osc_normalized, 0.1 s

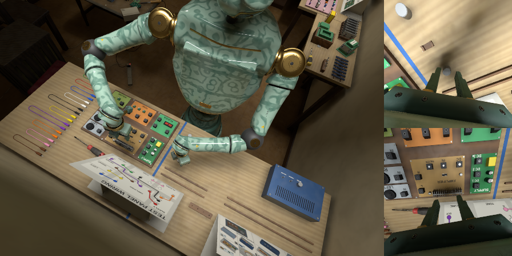R 396 -321 132, 0 0 -100, 0 100 0, 41. L 377 -34 38, -1 0 -100, 75 66 -1, 34. Base. Camera 689 29 1034, -45 -6 -89, -31 94 10

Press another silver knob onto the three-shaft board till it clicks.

[0.000, 0.000, 0.000, 0.000, 0.000, 0.000, 0.25, 0.000, -0.005, -0.023, -0.002, -0.009, 0.000, 0.38, 0.000, 0.000, 0.000]
